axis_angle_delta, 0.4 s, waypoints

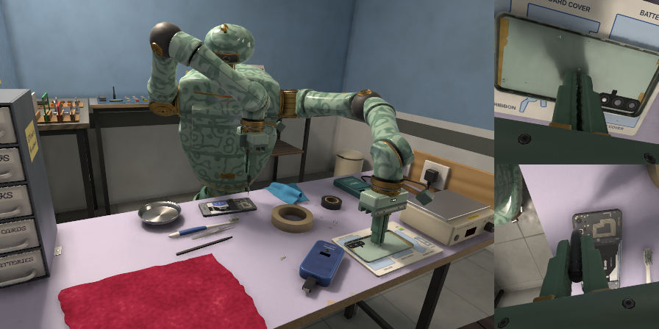R 454 56 101, 1 -1 -100, 93 38 1, 11. L 691 351 23, 8 2 -100, 39 -92 1, 3. Base. Camera 1282 -34 419, -94 9 -34, 8 100 5

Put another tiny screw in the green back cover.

right position: -0.1 0.1 -0.1; rotation: 0.01 -0.01 -1.00 26.6; gripper: 0.0
left position: 0.0 0.0 0.0; gripper: 0.6
base: 0.0 0.0 0.0
